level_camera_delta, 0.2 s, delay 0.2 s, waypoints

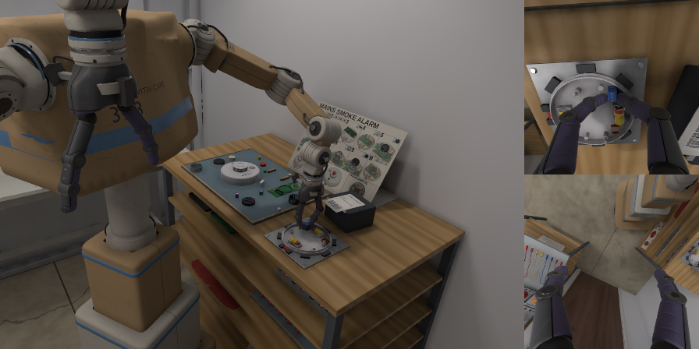R -182 243 462, 0 100 0, 44 0 90, 126, tips 0 -74 146, 0 74 147. L 171 676 1015, 0 100 0, 81 0 59, 12, tips 0 15 145, 0 -14 147. Base. Camera 707, 2 45 89, 100 -5 0

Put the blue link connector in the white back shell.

R500500501500500500500i500500500 L499485506500500500505t500503501i500497500 B500499500
